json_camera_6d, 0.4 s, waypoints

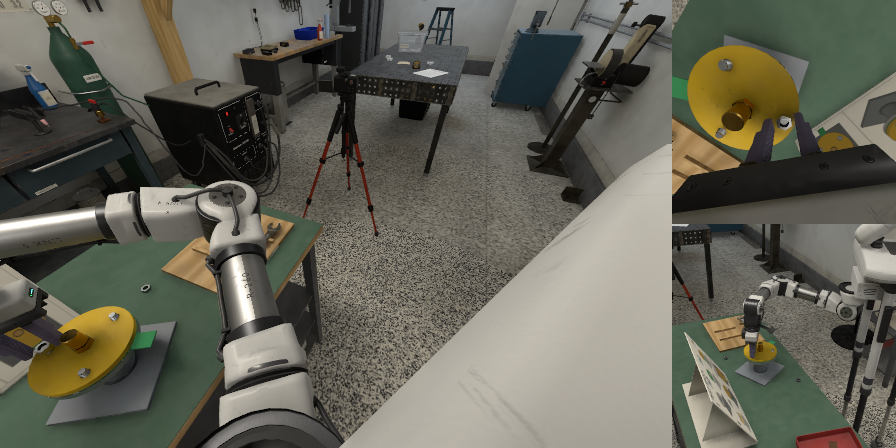R -499 203 424, 0 73 68, -80 41 -44, 29. Base. Camera 574, 0 -73 -68
{"arm": {"position": [-0.499, 0.203, 0.424], "rotation": [0.601, 0.545, -0.585, -0.799, 0.414, -0.436], "gripper": 0.029}, "base": [0.000, 0.000, 0.000]}

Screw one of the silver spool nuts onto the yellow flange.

{"arm": {"position": [-0.499, 0.203, 0.424], "rotation": [1.000, -0.002, -0.006, -0.002, 0.683, -0.731], "gripper": 0.016}, "base": [0.000, 0.000, 0.000]}
